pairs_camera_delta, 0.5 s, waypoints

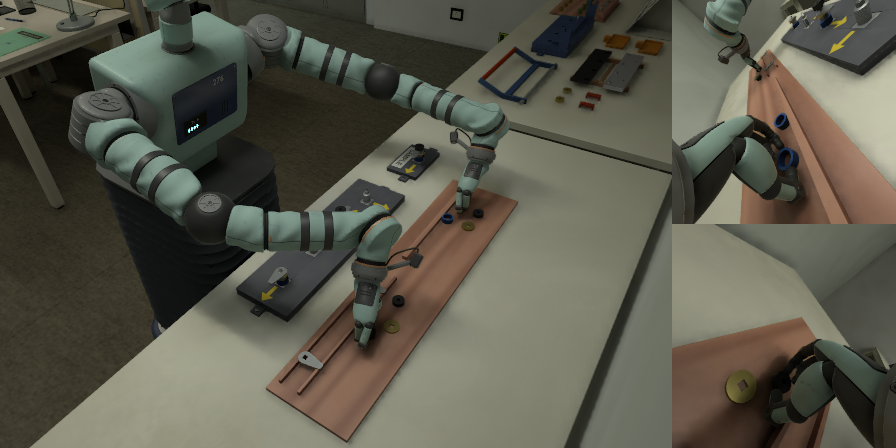R 60 208 980, 4 76 65, -32 63 -71, 15, tips 14 20 91, 14 58 92, 5 37 62. L 301 -39 1251, 5 76 64, 43 -60 68, 17, tips 14 -18 91, 14 -60 92, 5 -37 63. Base. Camera 795, -5 -76 -65

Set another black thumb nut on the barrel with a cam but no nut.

R: position x=+0 y=+0 z=+0 grip=-5 thumb thumb_x=-1 thumb_y=+1 thumb_z=-1 index index_x=+0 index_y=-5 index_z=-1 middle middle_x=+0 middle_y=+0 middle_z=-1 | L: position x=+0 y=+0 z=+0 grip=-5 thumb thumb_x=+0 thumb_y=-2 thumb_z=-1 index index_x=+0 index_y=+5 index_z=-1 middle middle_x=+0 middle_y=+0 middle_z=+0 | base forward=+0 left=+0 turn_left=+0.0
